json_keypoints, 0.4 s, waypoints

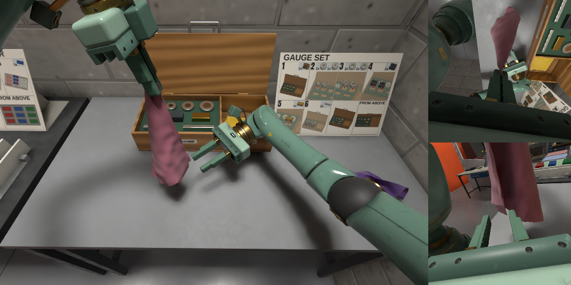R 430 34 162, -53 83 -18, 84 54 -1, 34. L 418 102 400, -5 -25 -97, 98 -18 0, 2. Base. Head 0 50. Camera 126 0 603, 64 0 -77, 0 -100 0
{"right": {"points": [493.9, -65.0, 184.1, 407.5, 19.9, 162.3, 453.0, 48.8, 161.5]}, "left": {"points": [423.7, 131.7, 516.3, 428.9, 100.1, 400.2, 407.4, 104.0, 400.2]}, "base": [0.0, 0.0, 0.000], "head": [-0.002, 0.872]}

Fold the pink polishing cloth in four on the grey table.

{"right": {"points": [485.7, -40.5, 175.3, 399.4, 44.3, 153.5, 444.8, 73.3, 152.7]}, "left": {"points": [423.7, 131.5, 516.6, 428.2, 100.1, 400.4, 408.5, 103.6, 400.5]}, "base": [-0.3, 0.2, 0.000]}
